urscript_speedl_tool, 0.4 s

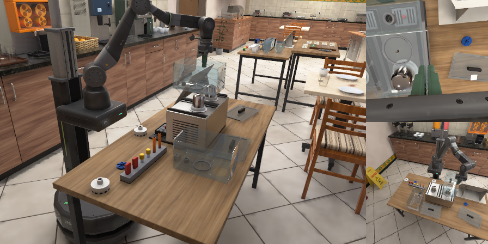R 136 357 1575, 1 100 2, 43 -2 90, 3. Base. Camera 714, 2 42 91, 100 -4 0

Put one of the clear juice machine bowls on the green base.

speedl(in_tool([0.000, 0.000, 0.037, 0.00, 0.00, 0.00]), a=5)
rq_move(255)
set_base([0.000, 0.000, 0.000])
